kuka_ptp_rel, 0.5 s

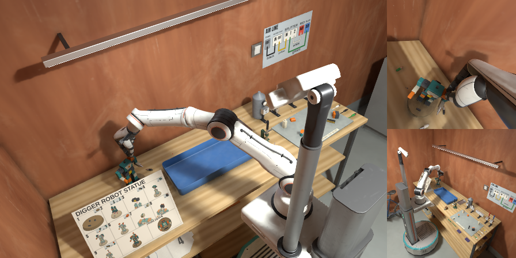R joints -31 49 56 -20 47 3, 773 429 223, -3 2 -100, 94 35 -2, 0, tips 21 54 177, 25 71 178, 9 62 102, -14 57 91, -30 56 82. Torso joints 557. Base. Camera -339 650 1251, 66 -37 -65, -58 -81 -12

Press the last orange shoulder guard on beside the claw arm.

PTP_REL {A1 0.09, A2 -0.95, A3 -0.21, A4 -0.61, A5 1.48, A6 -0.03}
GRIP(17.2)
SET_thumb({thumb_x -0.1, thumb_y -16.8, thumb_z 0.5})
SET_index({index_x -2.2, index_y 17.5, index_z 1.5})
SET_middle({middle_x 0.0, middle_y -0.2, middle_z 4.5})
SET_ring({ring_x 0.1, ring_y -0.1, ring_z 3.6})
SET_little({little_x -0.3, little_y 0.0, little_z 2.9})
